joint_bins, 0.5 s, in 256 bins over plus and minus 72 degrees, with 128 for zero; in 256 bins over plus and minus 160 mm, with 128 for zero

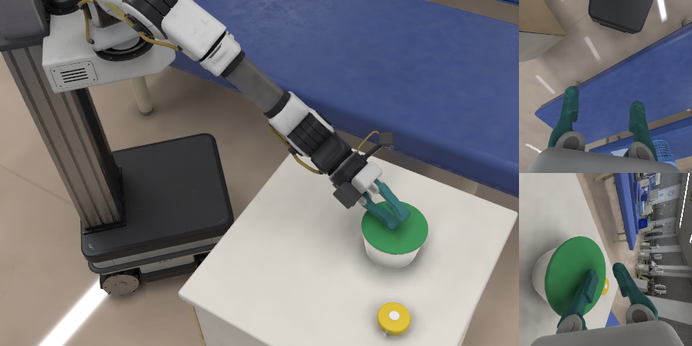R joints 73 60 28 81 17 -24 51, 450 -708 89, 53 -73 -43, 25 -34 90, 22. L joints -30 19 1 106 0 55 31, 400 -20 154, 0 0 -100, 0 100 0, 72. Torso joints 564. Camera 166 -1261 887, 9 66 -75, 97 -21 -7

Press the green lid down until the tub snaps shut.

128 120 127 133 132 129 127 85 128 127 128 129 128 128 128 255 128
